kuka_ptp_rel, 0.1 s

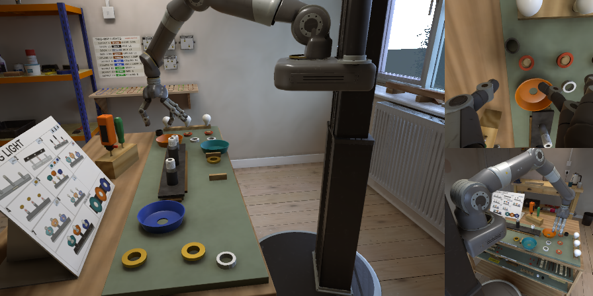R joints 0 66 -24 71 14 58 121, 711 -158 111, -1 0 -100, -97 -23 1, 81, tips 0 -53 176, 30 124 157, 0 51 178, -30 124 157. Torso joints 889. Base. Camera 123 1091 476, 21 -91 -35, -98 -21 -3

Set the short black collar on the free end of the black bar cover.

PTP_REL {A1 1.93, A2 2.56, A3 -0.44, A4 -5.05, A5 -0.86, A6 2.77, A7 -0.56}
GRIP(81.1)
